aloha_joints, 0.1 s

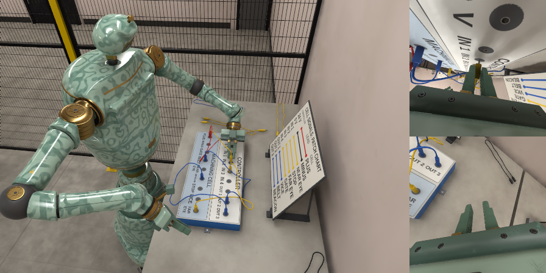R joints 81 83 -95 123 -144 45 -12, 478 -347 187, 68 18 -71, 66 -55 50, 22. L joints 32 37 -39 93 105 -67 143, 484 118 80, 20 -78 -60, 97 25 0, 12. Torso joints 408. Base. Camera 743 -767 1024, -30 68 -67, 92 38 -2
[0.556, 0.647, -0.683, 1.616, 1.825, -1.165, 2.504, 0.11, 1.411, 1.449, -1.659, 2.151, -2.519, 0.779, -0.202, 0.20, 0.408, 0.000, 0.000, 0.000]

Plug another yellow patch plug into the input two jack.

[0.553, 0.639, -0.691, 1.603, 1.802, -1.158, 2.497, 0.00, 1.411, 1.447, -1.658, 2.149, -2.517, 0.779, -0.203, 0.20, 0.408, 0.000, 0.000, 0.000]
